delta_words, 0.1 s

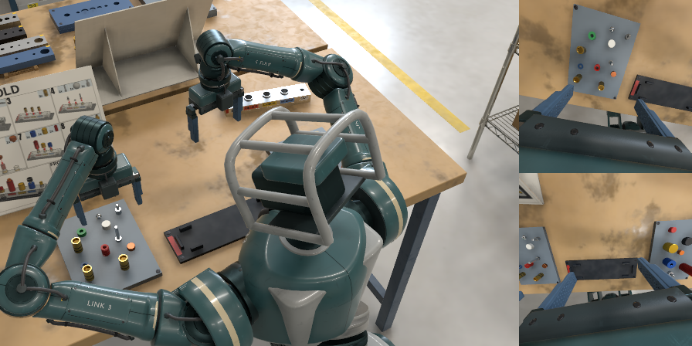R -70 913 1039, 0 100 0, 77 0 64, 110. L -280 960 823, 2 100 1, 88 -2 48, 110. Base. Camera 1138, 2 72 70, 100 -3 0

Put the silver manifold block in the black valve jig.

R right 8 down 14 away 24 cw 8 close 28 L right 0
